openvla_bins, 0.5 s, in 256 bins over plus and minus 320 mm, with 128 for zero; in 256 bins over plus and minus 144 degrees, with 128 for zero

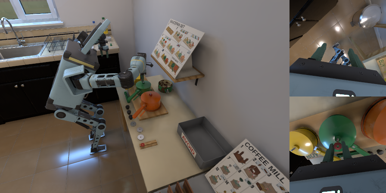R -24 -154 1326, 1 79 61, 29 58 -76, 25. L -453 -460 1680, 0 79 62, 86 31 -40, 70. Base. Camera 1602, -1 -79 -62

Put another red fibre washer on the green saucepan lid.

131 128 129 128 128 128 0 128 128 128 128 128 128 163 128 128 128
